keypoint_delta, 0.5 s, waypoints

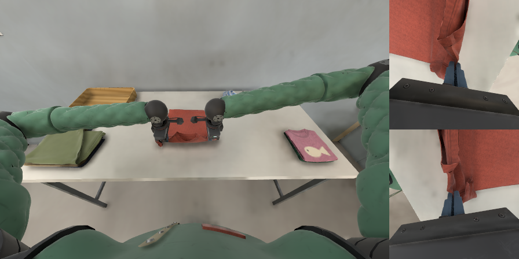R 79 525 409, -1 99 13, -8 -13 99, 2. L -145 531 405, 1 99 13, -7 13 -99, 3. Base. Head 0 48. Camera 1425, 0 75 66, 100 0 0

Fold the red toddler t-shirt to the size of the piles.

R508563452490497525484495514 L493558457507500518519494524 E500500
